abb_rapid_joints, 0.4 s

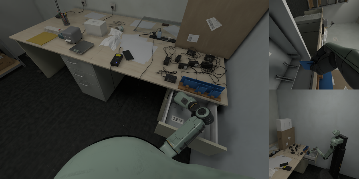R joints 71 15 99 54 -81 -113, 434 -490 166, 48 -56 -67, 82 57 11, 0, tips 19 47 149, 31 64 150, 8 66 149, -14 52 68. Torso joints 462. Base. Head -18 52. Camera 101 -23 858, 59 -19 -79, -31 -95 0
MoveAbsJ [71.4,14.7,99.4,53.9,-80.8,-112.6], vmax, fine, tool0;
g_MoveTo 0.0;
Set_thumb [18.8,47.1,148.5];
Set_index [30.6,63.9,150.4];
Set_middle [8.1,65.5,149.1];
Set_ring [-13.5,51.6,67.5];
Set_torso [461.8];
Set_base [0.0,0.0,0.0];
Set_head [-18.0,51.8];

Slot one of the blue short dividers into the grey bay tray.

MoveAbsJ [71.9,25.3,85.9,54.9,-96.3,-118.1], vmax, fine, tool0;
Set_thumb [21.3,66.6,140.8];
Set_index [28.2,53.3,146.2];
Set_middle [7.4,57.7,145.4];
Set_ring [-13.5,51.2,67.7];
Set_base [-0.2,0.0,0.0];
